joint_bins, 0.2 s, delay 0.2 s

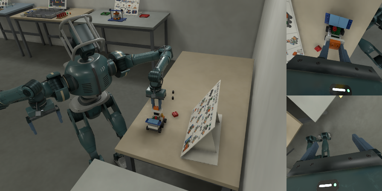R joints 140 69 -109 104 -66 112 -143, 369 -361 306, 0 0 -100, 0 -100 0, 110. L joints 108 54 -102 111 101 -89 -3, 423 235 148, 0 1 -100, -86 -52 -1, 31. Torso joints 305. Base. Camera 1295 -411 996, -69 44 -58, 58 81 -7

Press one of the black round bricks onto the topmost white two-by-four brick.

128 128 128 128 128 128 128 255 129 128 128 128 129 127 128 100 128 128 128 128
